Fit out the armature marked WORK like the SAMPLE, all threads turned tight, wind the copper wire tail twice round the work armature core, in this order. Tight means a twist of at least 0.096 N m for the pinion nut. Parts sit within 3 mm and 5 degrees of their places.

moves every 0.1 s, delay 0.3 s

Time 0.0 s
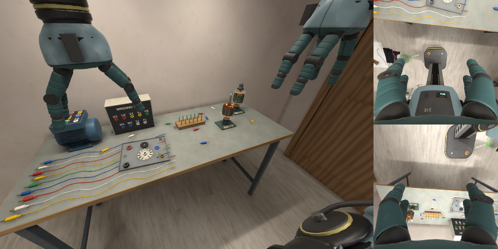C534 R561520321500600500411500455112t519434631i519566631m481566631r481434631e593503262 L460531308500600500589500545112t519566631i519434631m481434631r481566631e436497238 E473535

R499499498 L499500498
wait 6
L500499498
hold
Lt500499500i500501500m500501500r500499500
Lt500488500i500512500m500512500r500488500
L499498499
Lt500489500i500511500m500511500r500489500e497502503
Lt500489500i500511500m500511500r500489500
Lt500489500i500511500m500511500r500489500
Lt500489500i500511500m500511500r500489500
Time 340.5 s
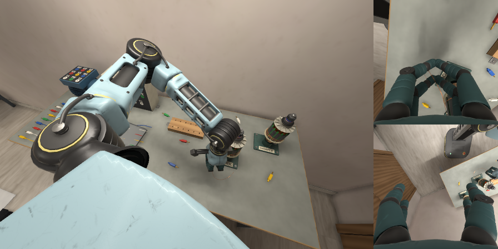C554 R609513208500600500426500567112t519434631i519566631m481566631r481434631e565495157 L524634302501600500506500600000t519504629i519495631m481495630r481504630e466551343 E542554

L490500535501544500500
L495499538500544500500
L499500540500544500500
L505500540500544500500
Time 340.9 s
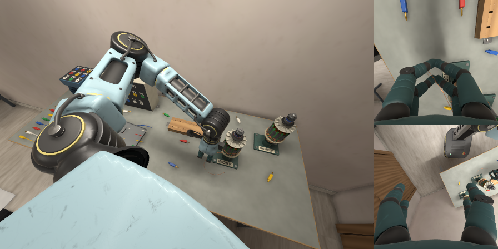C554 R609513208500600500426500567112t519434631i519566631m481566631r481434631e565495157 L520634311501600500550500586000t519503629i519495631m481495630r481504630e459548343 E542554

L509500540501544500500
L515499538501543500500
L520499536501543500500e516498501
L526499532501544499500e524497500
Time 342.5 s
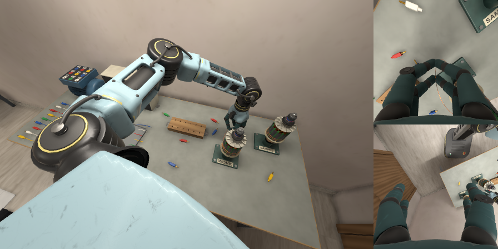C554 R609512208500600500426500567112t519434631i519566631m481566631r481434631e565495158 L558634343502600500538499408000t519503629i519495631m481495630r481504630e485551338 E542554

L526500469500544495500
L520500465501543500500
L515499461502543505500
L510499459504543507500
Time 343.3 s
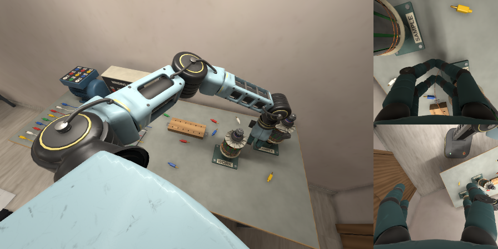C554 R609513208500600500426500567112t519434631i519566631m481566631r481434631e565496157 L574635322504600498442500418000t519503629i519495631m481495630r481504630e499555330 E542554

L486499460500543501500
L480498462500541500500
L477497463500538500500
L474493464500533500500
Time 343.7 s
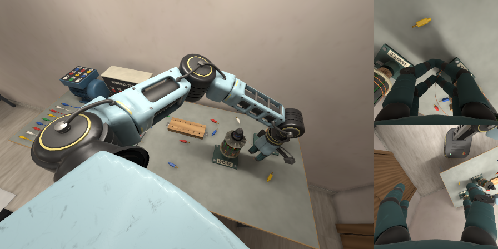C554 R609513208500600500426500567112t519434631i519566631m481566631r481434631e565496157 L573635308500600500408500460000t519503629i519495631m481495630r481504630e503554327 E542554

L474488465499527500500e497488504
L474483468499518501500
L475480472499511501500
L477477476
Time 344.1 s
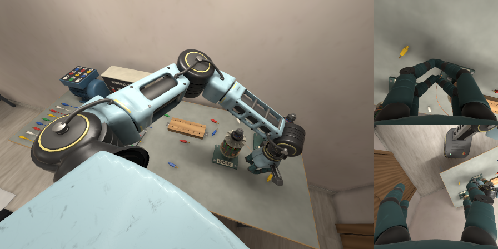C554 R609513208500600500426500567112t519434631i519566631m481566631r481434631e565496157 L565632293500600501400500508000t519503629i519495631m481495630r481504630e502551328 E542554

L479476481500502500500
L479476484
L480478486
L483483489t500472480i500541463m500539465r500461465
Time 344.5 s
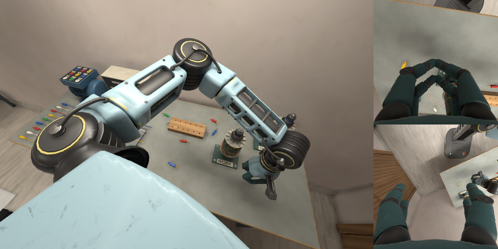C554 R609513208500600500426500567112t519434631i519566631m481566631r481434631e565495158 L557625284500600500402500519000t519503629i519495631m481495630r481504630e500545329 E542554

L488488493t500477485i500535472m500533473r500467473
L493493496t500483489i500528480m500525481r500475481
Lt500489494i500520488m500517489r500483489
Lt500496497i500510494m500508495r500492495
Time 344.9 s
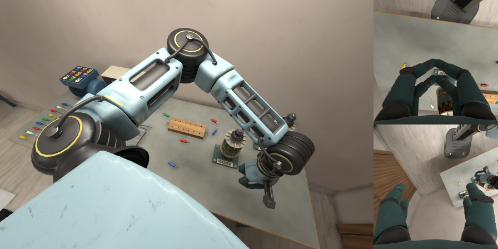C554 R609513208500600500426500567112t519434631i519566631m481566631r481434631e565495158 L551619280501600501402500519000t519504629i519495631m481495630r481504630e499542330 E542554

Lt500501499i500502498m500500499r500500499
Li500502498m500500499r500500499
L498499501t500501500i500501499m500500499r500500499
L495496504500498500500t500507502i500494501m500493501r500507501
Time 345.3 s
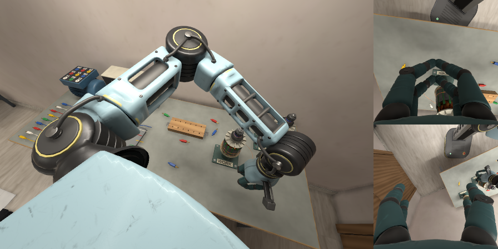C554 R609513208500600500426500567112t519434631i519566631m481566631r481434631e565495158 L550618279500600500402500519000t519506630i519494631m481494630r481505630e498541331 E542554

L490492508500494500500t500520502i500480502m500480502r500520502
L481486516500489500500t500527501i500472501m500473501r500528501
L473480524500483500500t500522500i500476500
L463474534500477500500t500511499i500486499
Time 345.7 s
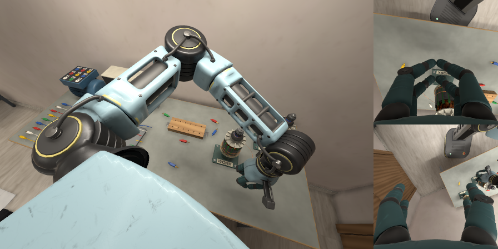C554 R609513208500600500426500567112t519434631i519566631m481566631r481434631e565495158 L550617280500600500401500517004t519511631i519491631m481490630r481509630e497541331 E542554

L457471542500472500500m500495500r500505500e438483521
L453472551500469501500i500499500m500499500e427486518
L452475557500467501500t500499500e422492512
L453481562500466501500i500501500m500501500r500499500e420501506
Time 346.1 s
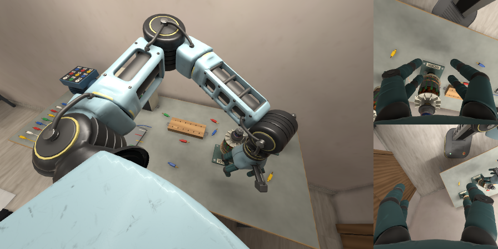C554 R609513208500600500426499567112t519434631i519566631m481566631r481434631e565495157 L538608291501600500400501491054t519535631i519465631m481465631r481534631e480536339 E542554

L455486566500466501500e423507499
L457491570500466501500t500499500e429512493
L458493571501466501500i500501500e438513488
L459494570501466501500t500499500m500501500r500499500
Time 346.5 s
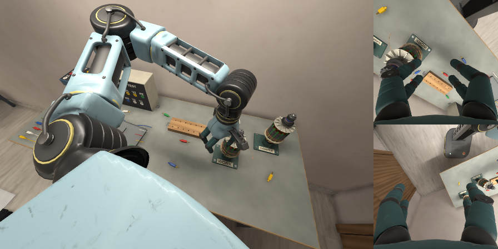C554 R609513208500600500426500567112t519434631i519566631m481566631r481434631e565496157 L522601312501600499412500452053t519534631i519466631m481466631r481534631e452535341 E542554

L461495567501467501500i500501500
L466495559501471501500
L471496550501477501500
L479497536501483501500
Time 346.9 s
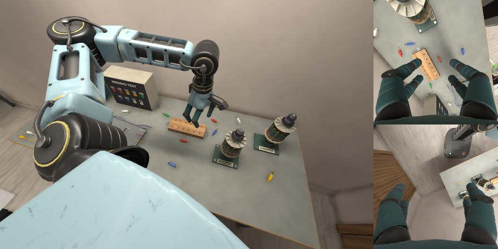C554 R609512208500600500426500567112t519434631i519566631m481566631r481434631e565495157 L510599334501600499435500424052t519534631i519466631m481466631r481534631e435538338 E542554

L486498524501489501500
L492499512501494501500
L496499505
hold
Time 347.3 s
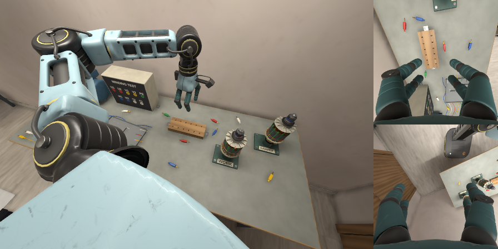C554 R609512208500600500426500567112t519434631i519566631m481566631r481434631e566495157 L500597352500600499459499409051t519533631i519466631m481466631r481534631e425543334 E542554

hold
hold
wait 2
L501499498
hold
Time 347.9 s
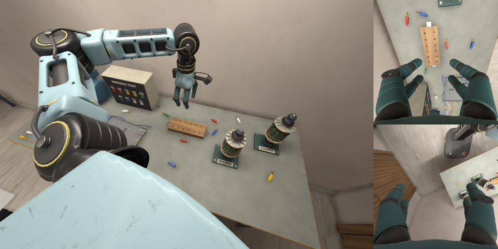C554 R609512208500600500426500567112t519434631i519566631m481566631r481434631e565495157 L499597353500600500461500408051t519533631i519466631m481466631r481534631e425543334 E542554

hold
hold
L499500499
hold
hold
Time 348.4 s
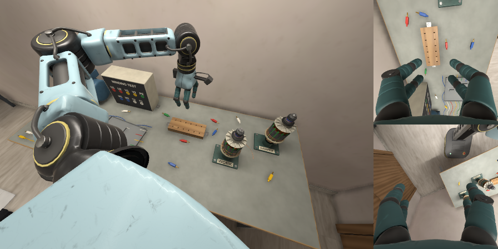C554 R609512208500600500426500567112t519434631i519566631m481566631r481434631e565495158 L499597353500600500461500408051t519533631i519466631m481466631r481534631e425543334 E542554

hold
hold
hold
hold
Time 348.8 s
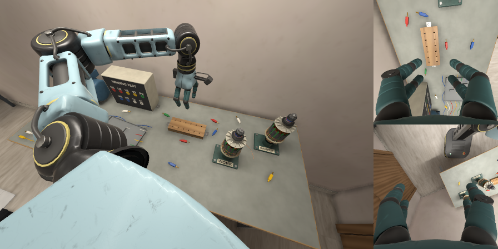C554 R609512208500600500426500567112t519434631i519566631m481566631r481434631e565495157 L499597353500600500461500408051t519533631i519466631m481466631r481534631e425543334 E542554

hold
hold
hold
hold
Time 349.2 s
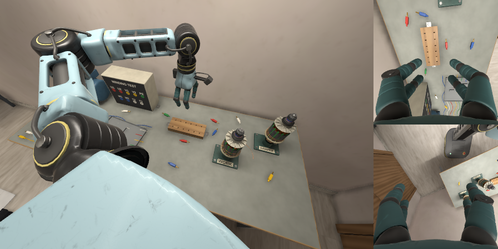C554 R609512208500600500426500567112t519434631i519566631m481566631r481434631e565495158 L499597353500600500461500408051t519533631i519466631m481466631r481534631e425543334 E542554

done
